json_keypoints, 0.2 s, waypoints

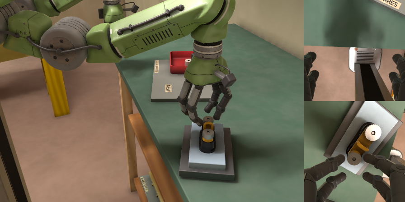R 460 -355 87, 0 0 -100, -99 -16 0, 30, tips 18 -23 147, 18 23 146, -18 22 146, -18 -23 146. L 356 155 96, 0 0 -100, 0 -100 0, 126, tips 18 74 147, 18 -74 147, -18 -74 147, -18 74 147. Base. Camera 168 -927 491, 24 83 -50, 95 -30 -3
{"right": {"points": [459.2, -355.9, 206.5, 484.5, -351.3, 86.6, 434.8, -359.4, 86.4], "thumb": [18.2, -23.1, 146.7], "index": [18.4, 23.3, 146.5], "middle": [-18.4, 22.3, 146.1], "ring": [-18.4, -23.2, 146.4]}, "left": {"points": [356.3, 154.7, 215.8, 356.2, 81.6, 95.8, 356.2, 227.7, 95.7], "thumb": [18.4, 74.0, 146.6], "index": [18.4, -74.1, 146.5], "middle": [-18.4, -74.1, 146.5], "ring": [-18.4, 74.1, 146.5]}, "base": [0.0, 0.0, 0.000]}

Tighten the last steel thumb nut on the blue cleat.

{"right": {"points": [458.9, -356.3, 205.7, 483.9, -351.8, 85.8, 434.7, -359.8, 85.6], "thumb": [18.2, -23.1, 146.8], "index": [18.4, 23.3, 146.7], "ring": [-18.4, -23.3, 146.3]}, "left": {"points": [356.5, 154.2, 215.8, 356.3, 81.2, 95.7, 356.3, 227.3, 95.8]}, "base": [-0.1, 0.0, 0.000]}
